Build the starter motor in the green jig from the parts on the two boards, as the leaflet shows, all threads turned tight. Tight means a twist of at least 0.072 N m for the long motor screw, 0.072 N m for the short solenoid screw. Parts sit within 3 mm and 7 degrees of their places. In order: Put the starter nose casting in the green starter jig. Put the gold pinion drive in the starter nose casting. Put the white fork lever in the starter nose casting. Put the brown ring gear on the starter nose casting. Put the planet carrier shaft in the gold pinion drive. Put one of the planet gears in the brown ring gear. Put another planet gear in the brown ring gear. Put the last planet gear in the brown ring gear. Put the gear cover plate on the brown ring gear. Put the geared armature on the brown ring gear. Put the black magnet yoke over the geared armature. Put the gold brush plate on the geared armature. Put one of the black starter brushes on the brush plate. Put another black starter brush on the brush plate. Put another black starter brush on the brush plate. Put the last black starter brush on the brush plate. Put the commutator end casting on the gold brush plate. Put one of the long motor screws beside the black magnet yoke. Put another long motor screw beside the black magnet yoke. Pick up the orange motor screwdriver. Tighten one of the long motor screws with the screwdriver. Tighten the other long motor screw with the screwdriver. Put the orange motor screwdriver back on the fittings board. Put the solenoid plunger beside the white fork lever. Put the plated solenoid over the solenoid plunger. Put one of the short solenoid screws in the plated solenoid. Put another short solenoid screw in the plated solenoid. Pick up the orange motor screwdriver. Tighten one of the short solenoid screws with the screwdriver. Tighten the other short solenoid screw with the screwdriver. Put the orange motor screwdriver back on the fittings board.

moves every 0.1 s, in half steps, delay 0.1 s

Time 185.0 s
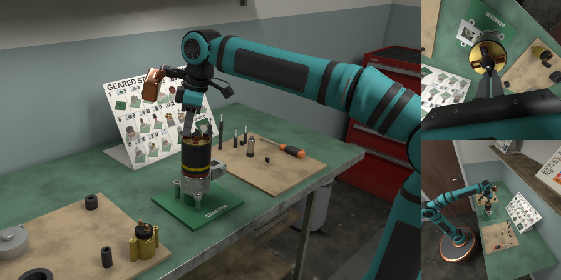C526 R489607481483599501497500400007

R498488499
hold
hold
hold
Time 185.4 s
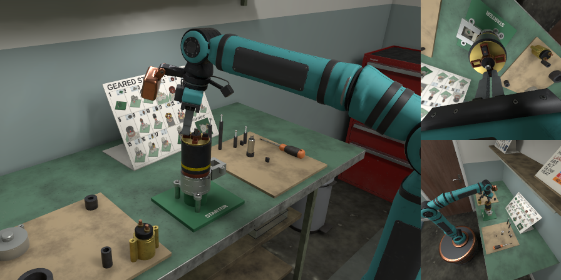C526 R488606481483599501497500400007

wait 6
R501502498
R502506497
R502512497
R501512498
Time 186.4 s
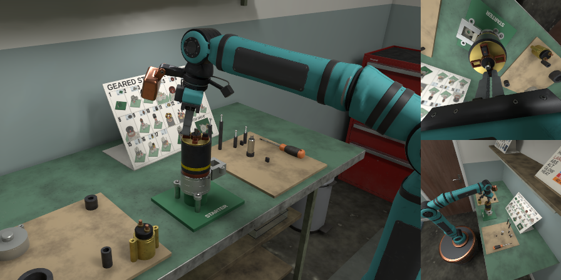C526 R488606481483599501497500400007

hold
R500506500
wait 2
R501496498499498502500
R501490498
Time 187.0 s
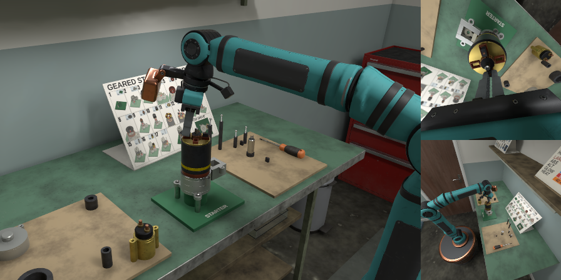C526 R488607481483599501497500400007

R501488498
hold
hold
hold
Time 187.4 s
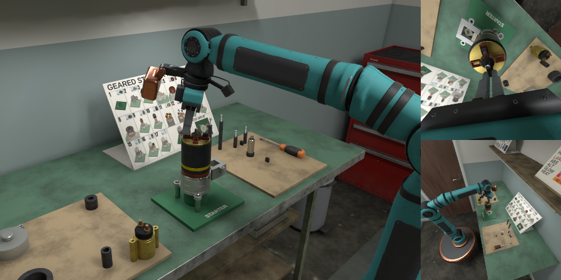C526 R488606481483598500498500400007

hold
hold
hold
R504498500
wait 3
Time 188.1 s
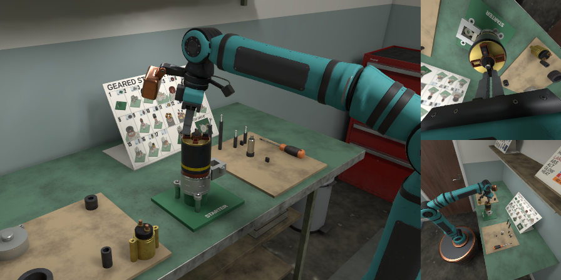C526 R488606481482598500498500400007

R503502499
R503506499
R503512499
R503512499
hold
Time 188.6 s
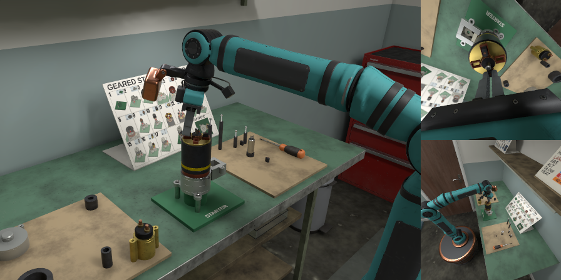C526 R489607481482598500498500400007

R503506499
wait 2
R503498499
R503490499
R503488499
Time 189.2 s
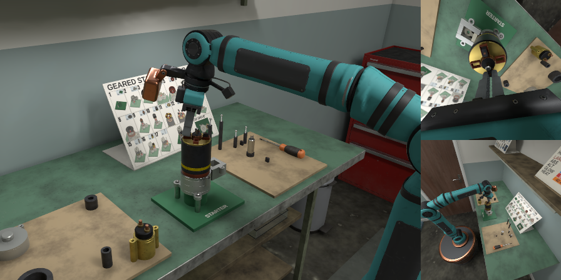C526 R489607481482598500498500400007

R503490499
hold
hold
R499502497
R497506498
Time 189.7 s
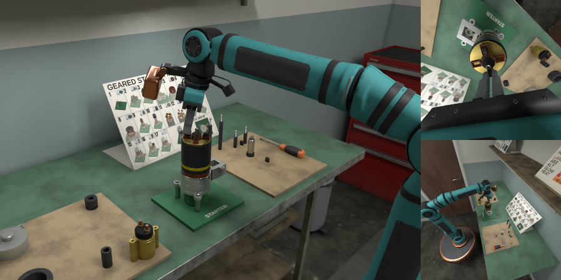C526 R489606481482598500498500400007

R497512498
R498512499
hold
R501506498
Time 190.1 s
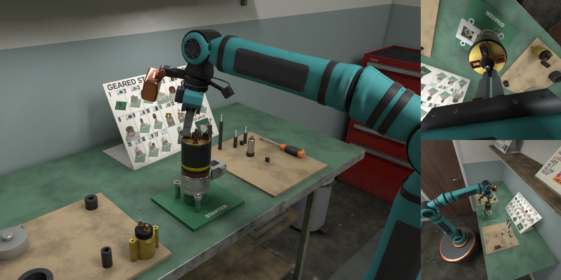C526 R488607481483598500498500400007

hold
hold
R501498498
R501490498
R501488498
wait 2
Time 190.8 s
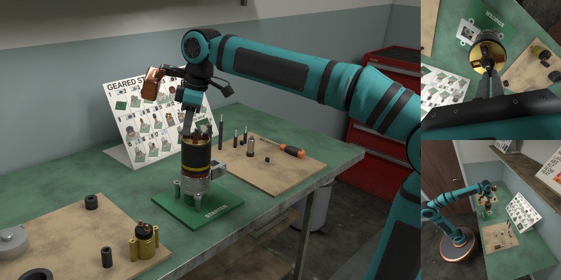C526 R488606481483598500498500400007

hold
R502502501
R502506501
R502512501
R502512501
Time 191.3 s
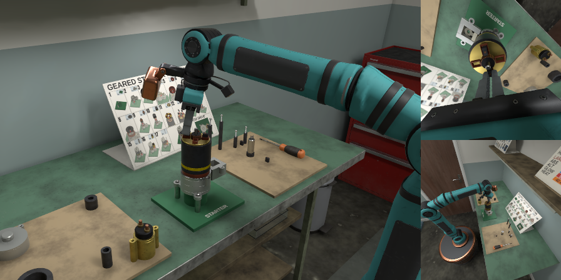C526 R488606481482598500498500400007

hold
R502506501
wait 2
R502498501
R502490501
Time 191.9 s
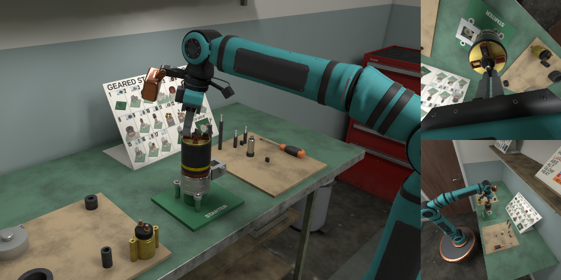C526 R488607481482598500498499400007

R500488500
hold
hold
hold
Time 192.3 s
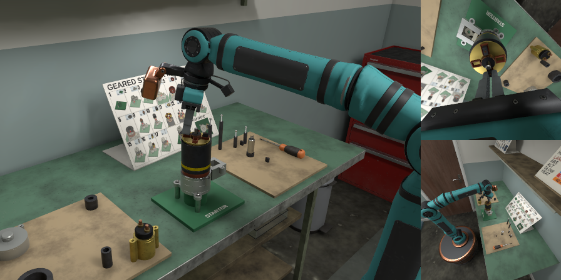C526 R488606482483598500498499400007

R502502497
R503506495
R503510495
R502510497
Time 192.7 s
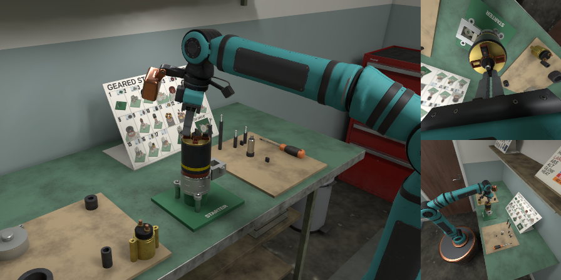C526 R488607481482598500498500400007

hold
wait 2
R503498499
R503490499
R503488499
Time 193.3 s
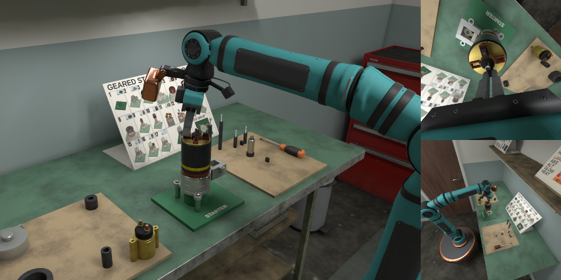C526 R488607481482598500498500400007

hold
hold
hold
R501502498500496500500
R500506500500492500500
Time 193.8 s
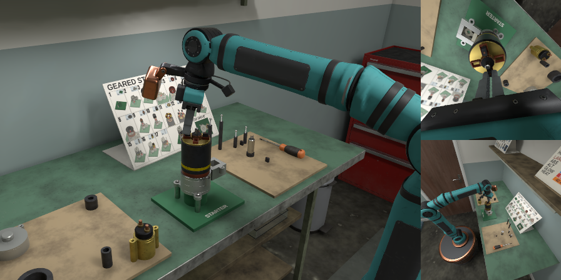C526 R489606481482598500498500400007

R500510500
R503512499500496500500
hold
R503506499
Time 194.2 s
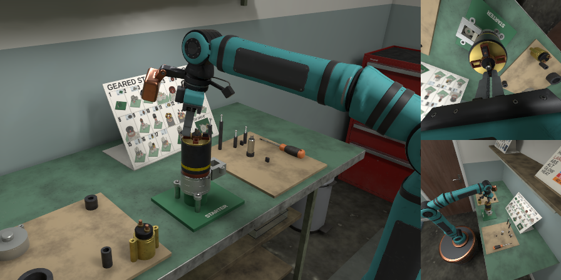C526 R488607481482598499502500400007

hold
hold
R501498498
R501490498
R503488499
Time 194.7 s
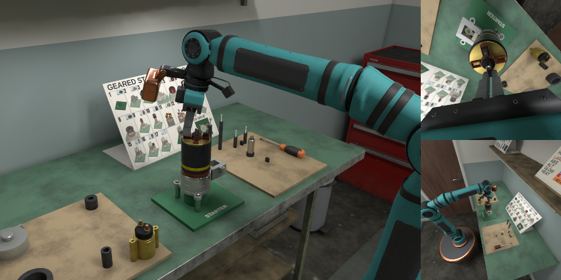C526 R488607481483598499502499400007

R503490499
hold
hold
R500498500500506500500
R500500500500514500500
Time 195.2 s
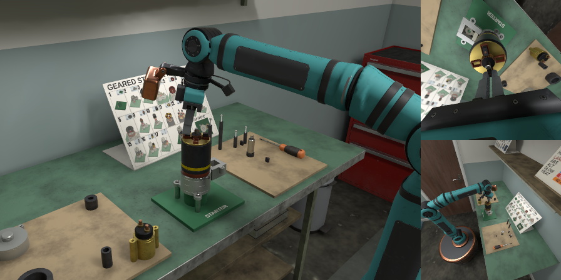C526 R488606481482598499502500400007

R502504501500514500500
R503508499500510500500
R503510499
R501510498
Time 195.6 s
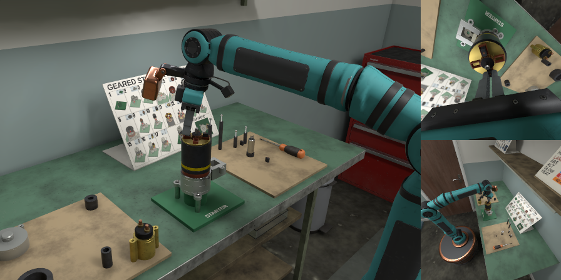C526 R488607481483598500495499400007

hold
R501506498500502500500
hold
hold
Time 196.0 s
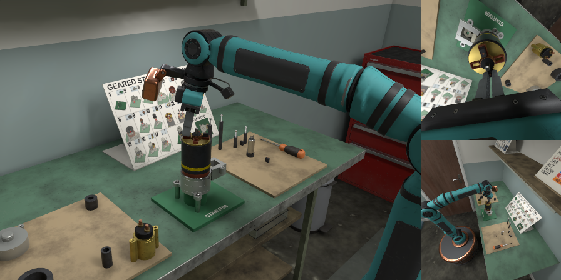C526 R488607481483598501493500400007

R501506498500500500500
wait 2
R501498498
R501490498
R501488498
hold
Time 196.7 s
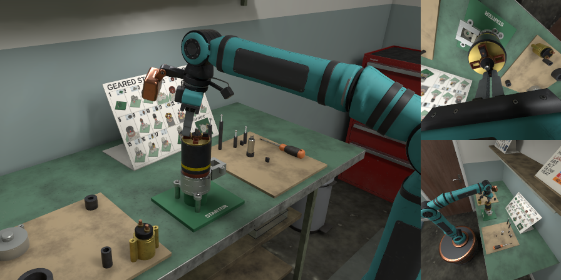C526 R488607481483599501493500400007

hold
R503498499
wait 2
R504498500500496500500
R505500498500492500500
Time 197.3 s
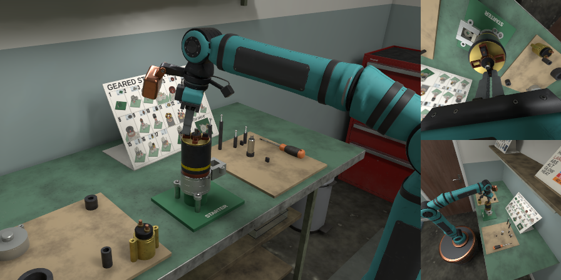C526 R488606481483598501493500400007

R505504498500492500500
R504508500
R503510499
R503510499
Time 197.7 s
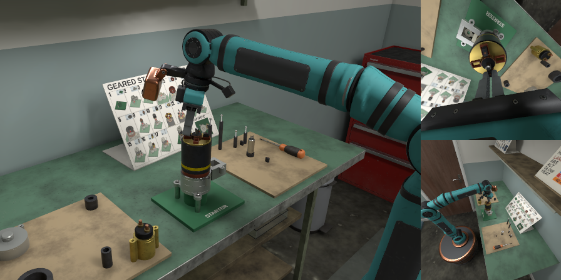C526 R489607481482598500497500400007

hold
R503506499
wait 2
R504498500
R504490500
R504488500
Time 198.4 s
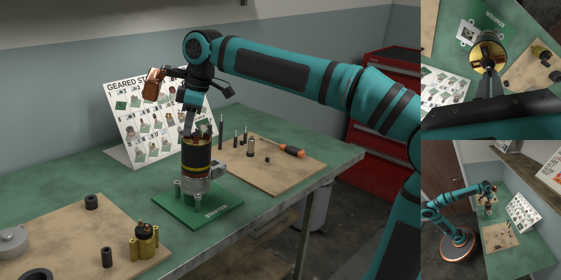C526 R489607481482598500497500400007

hold
hold
hold
R500502500
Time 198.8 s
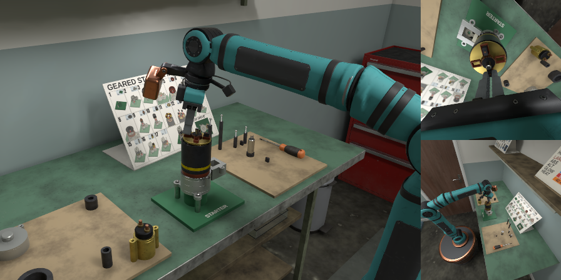C526 R489606482482598500497500400007

R499506502
R499510502
R499512502
hold
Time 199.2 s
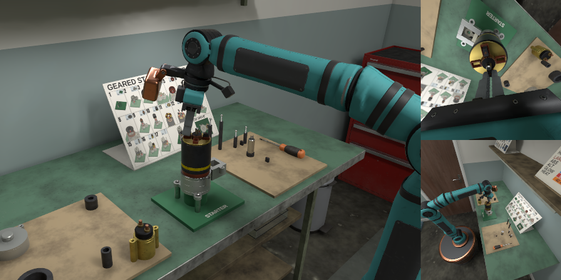C526 R489607482483598500497499400007

R502506501
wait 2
R500498500
R500490500
R502488501
hold
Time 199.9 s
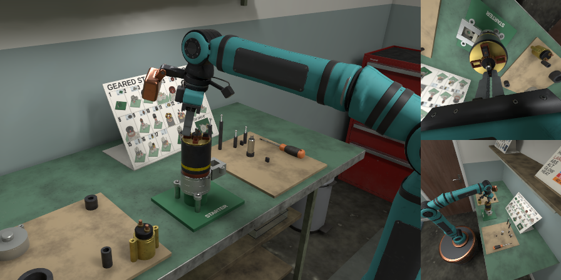C526 R488607482483599500497499400007

hold
hold
R498502499
R497506498
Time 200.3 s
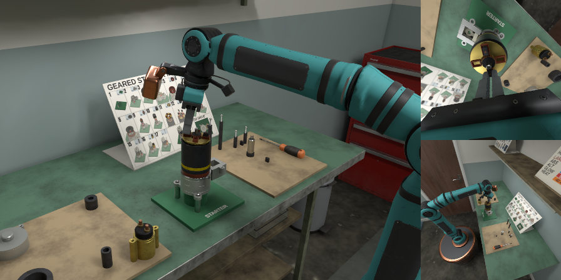C526 R489606482483598500497499400007

R497512498
R498512499
hold
R498508499
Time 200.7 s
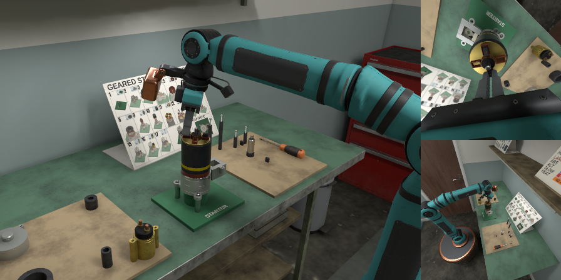C526 R488607482483599500497500400007

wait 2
R500500500
R500492500
R500490500
hold
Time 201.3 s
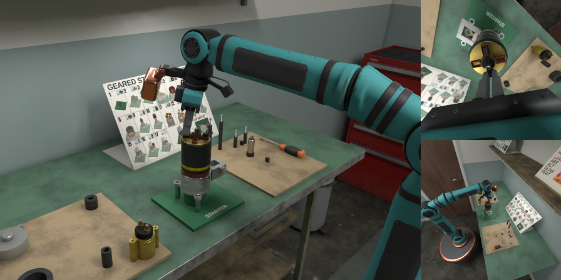C526 R488607482483599500497499400007

hold
hold
R497500496
R498506495
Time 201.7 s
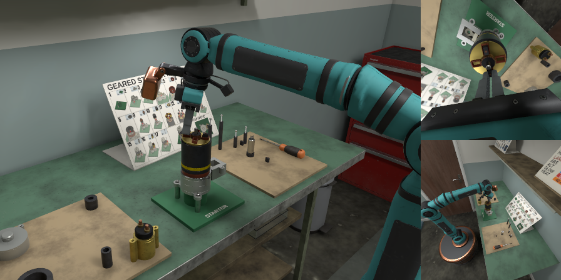C526 R488606482483599500497499400007

R498510495
R499510497
hold
R499508497
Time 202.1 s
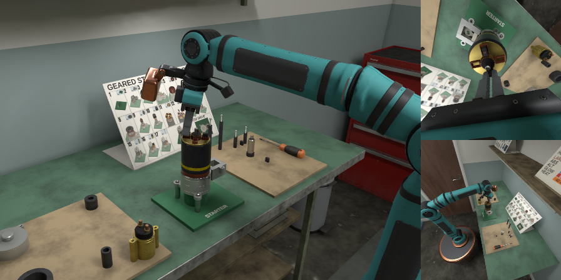C526 R488607481483599501497500400007

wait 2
R499498497
R499492497
R499490497
hold
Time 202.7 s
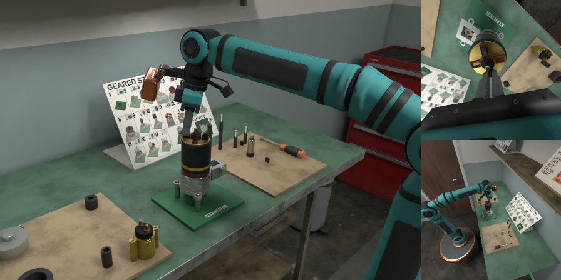C526 R488606481483599500497500400007

hold
hold
R502500497
R503506495
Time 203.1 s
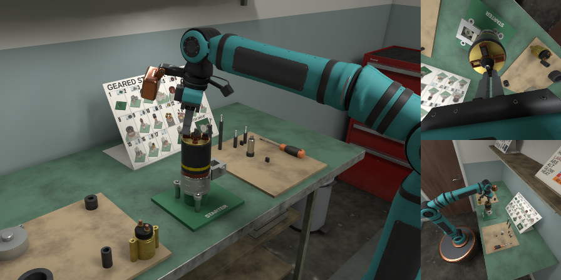C526 R488606481483599500497500400007

R503510495
R502512497
hold
R501508498
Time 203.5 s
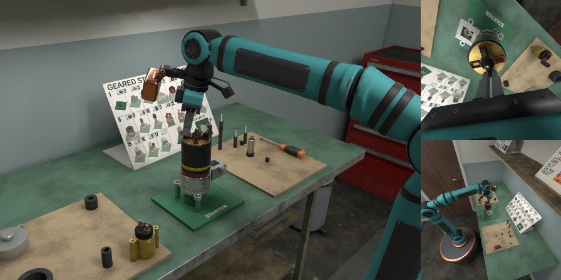C526 R488607481483598500497500400007

hold
hold
R501498498
R501492498
R501490498
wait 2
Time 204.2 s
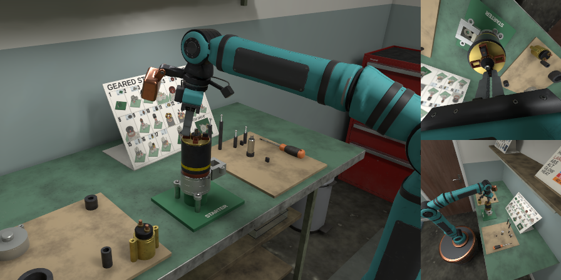C526 R488606481483599500497500400007

hold
R504500497
R505506498
R505510498
R504512500
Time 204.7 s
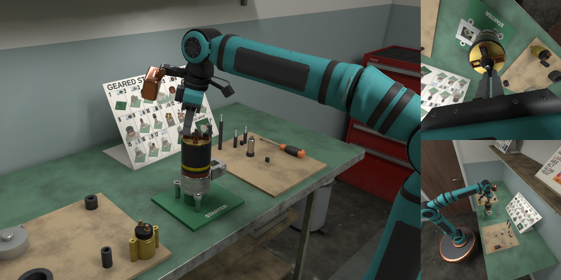C526 R489606481483598500497500400007

hold
R503506499
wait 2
R503498499
R503490499
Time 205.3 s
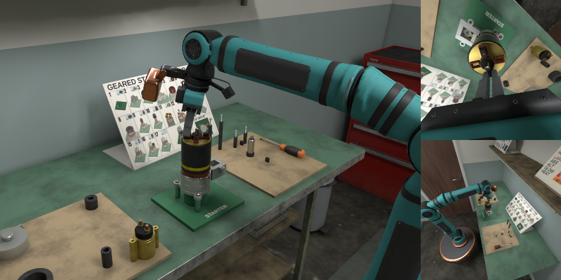C526 R489607481482598500497500400007

R503488499
hold
hold
hold
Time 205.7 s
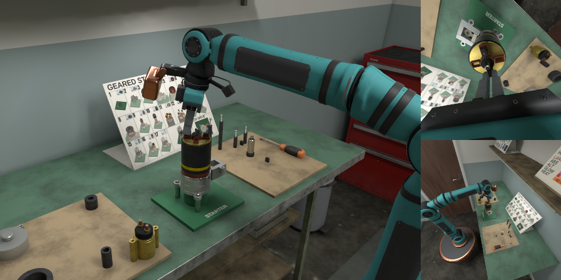C526 R489606481483598500497500400007

R503498499501500494500
R502498501500500488500
R500500500499500481500
R500500500498500478500
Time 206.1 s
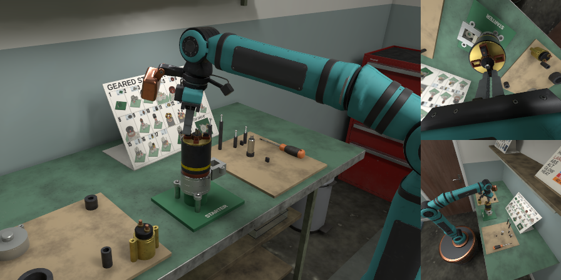C526 R489606481487599500497500400007

R500500500499500481500
R500500500500500484500
R500506500
R503510499
